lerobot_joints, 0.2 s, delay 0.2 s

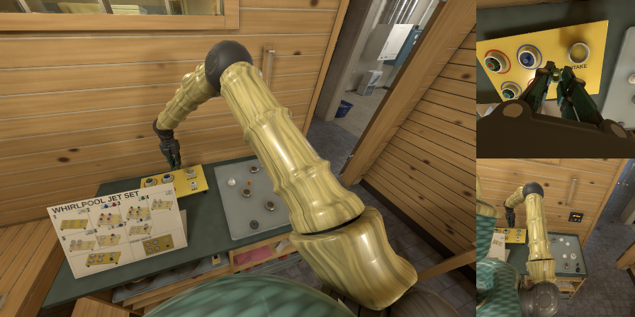R joints 120 -4 27 75 -28 -51 61, 865 47 166, 0 0 -100, -43 -90 0, 17. Torso joints 716. Base. Head -22 40. Camera 129 -32 754, 71 -28 -64, -37 -93 0
{"j1.pos": 119.9, "j2.pos": -3.8, "j3.pos": 27.1, "j4.pos": 74.5, "j5.pos": -27.7, "j6.pos": -51.4, "j7.pos": 61.1, "grip.pos": 15, "t1.pos": 715.6, "forward.pos": 0.0, "left.pos": 0.0, "turn_left.pos": 0.0, "pan.pos": -21.7, "tilt.pos": 40.0}

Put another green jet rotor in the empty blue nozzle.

{"j1.pos": 115.0, "j2.pos": -9.4, "j3.pos": 27.5, "j4.pos": 65.4, "j5.pos": -26.0, "j6.pos": -53.9, "j7.pos": 61.9, "grip.pos": 0, "t1.pos": 715.4, "forward.pos": 0.0, "left.pos": 0.0, "turn_left.pos": 0.0, "pan.pos": -21.6, "tilt.pos": 40.0}
